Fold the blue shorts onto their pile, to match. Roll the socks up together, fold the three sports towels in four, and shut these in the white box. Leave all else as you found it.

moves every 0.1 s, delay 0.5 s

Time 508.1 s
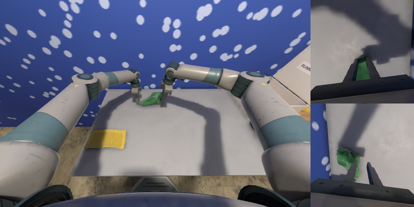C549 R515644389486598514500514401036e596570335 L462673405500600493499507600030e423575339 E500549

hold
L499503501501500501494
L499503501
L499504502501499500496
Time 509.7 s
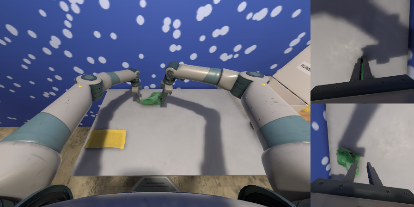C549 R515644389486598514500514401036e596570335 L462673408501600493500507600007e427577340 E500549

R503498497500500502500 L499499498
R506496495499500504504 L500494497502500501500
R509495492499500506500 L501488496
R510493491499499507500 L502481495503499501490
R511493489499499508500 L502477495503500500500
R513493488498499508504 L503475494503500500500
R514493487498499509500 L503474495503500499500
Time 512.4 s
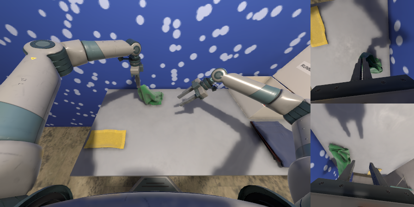C549 R542630368432574500501501400060e640579301 L471618397500600500499500600004e409540338 E500549

L500461489
L500462489
L500461488e501479494
L500460486e502477494
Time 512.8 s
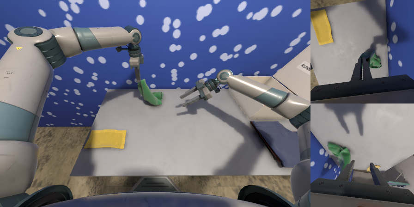C549 R544629366429571500501500400060e642579298 L473605394500600500499500600004e409531336 E500549

L499459486
L499458485
L499458485
L499458484
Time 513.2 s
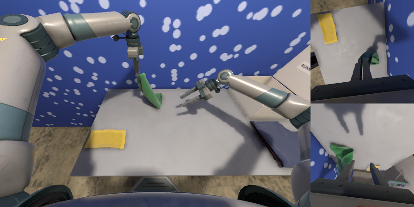C549 R544629366429571500501500400060e642579298 L474591390500600500499500600004e408524334 E500549

L499457484e502478491
L499458484e503477491
L499458484
L500460484
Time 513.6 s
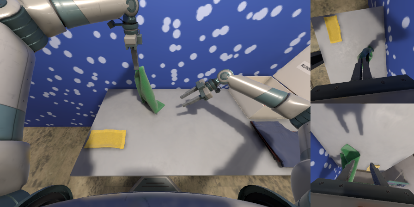C549 R544629366429571500501500400060e642579298 L474577385500600500499500600004e407516331 E500549

L499461485
L499464486
L499465486
L499469487e506484492
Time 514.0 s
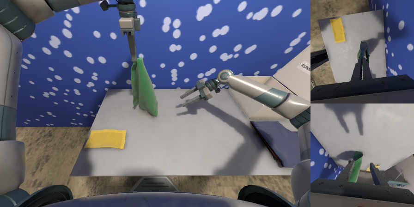C549 R544629366429571500501500400060e642579298 L474562380500600500499500600004e407508328 E500549

L499472488e506484492
L499476490e506482490
L499479491e506482490
L499486494e505487493
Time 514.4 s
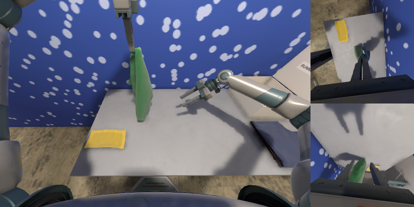C549 R544629366429571500501500400060e642579298 L474547375500600500499500600004e408502325 E500549

hold
hold
hold
L498500499
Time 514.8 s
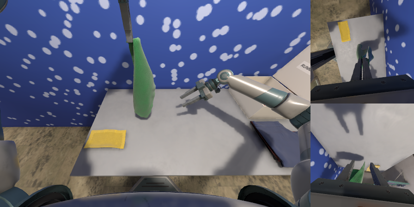C549 R544629366429571500501500400060e642579298 L474539372500600500499500600004e409495321 E500549

R499499499
L497499498
R498499499 L497500498
L497500498
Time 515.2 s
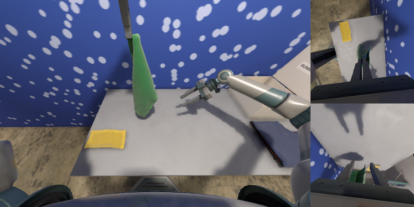C549 R544629366429571500501500400060e642579298 L474536371500600500499500600004e410493320 E500549

hold
hold
hold
hold
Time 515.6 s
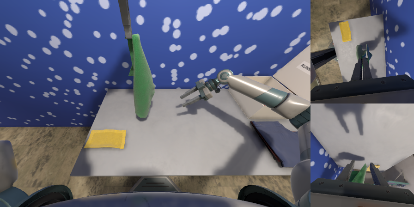C549 R544629366429571500501500400060e642579298 L474536371500600500499500600004e409493320 E500549

hold
hold
hold
hold
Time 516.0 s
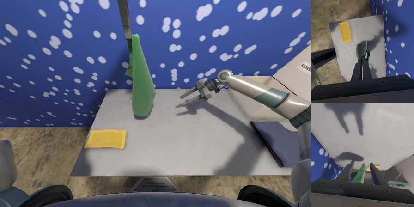C549 R543629366429571500501500400060e642579298 L473537371500600500499500600004e409493320 E500549

hold
hold
hold
hold
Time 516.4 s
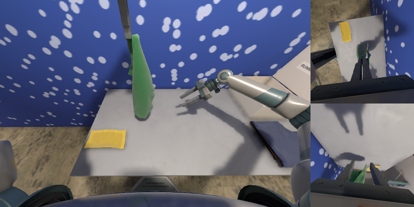C549 R543629366429571500501500400060e642579298 L473537371500600500499500600004e409493320 E500549

hold
hold
hold
hold
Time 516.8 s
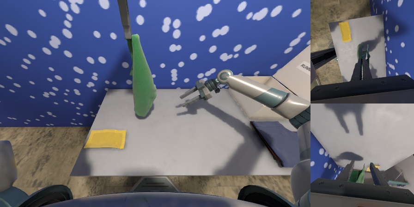C549 R543629366429571500501500400060e642579298 L473537371500600500499500600004e409493320 E500549

hold
hold
hold
hold
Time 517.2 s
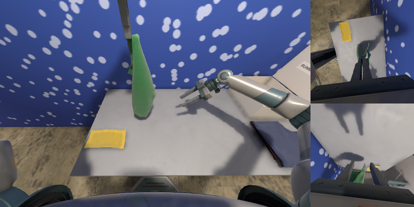C549 R543629366429571500501500400060e642579298 L473537371500600500499500600004e409493320 E500549

hold
hold
hold
hold
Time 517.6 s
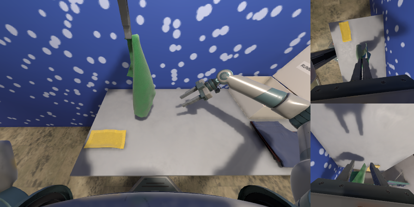C549 R543629366429571500501500400060e642579298 L473537371500600500499500600004e409493320 E500549

hold
hold
hold
hold
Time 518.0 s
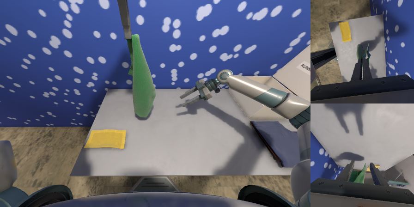C549 R543629366429571500501500400060e642579298 L473537371500600500499500600004e409493320 E500549

hold
hold
hold
hold
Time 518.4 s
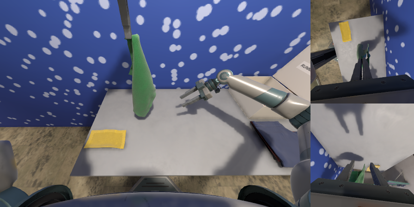C549 R543629366429571500501500400060e642579298 L473537371500600500499500600004e409493320 E500549

hold
hold
hold
hold
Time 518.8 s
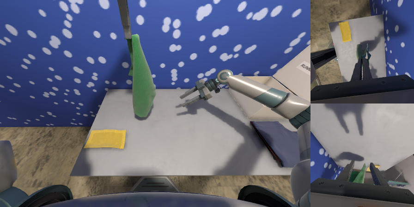C549 R543629366429571500501500400060e642579298 L473537371500600500499500600004e409493320 E500549

hold
hold
hold
hold
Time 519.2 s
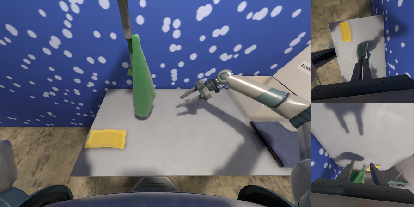C549 R543629366429571500501500400060e642579298 L473537371500600500499500600004e409493320 E500549

hold
hold
hold
hold
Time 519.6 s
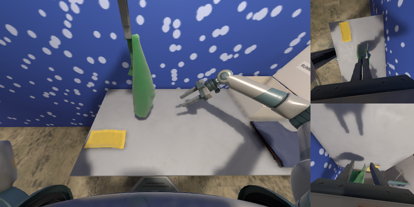C549 R543629366429571500501500400060e642579298 L473537371500600500499500600004e409493320 E500549

hold
hold
hold
hold
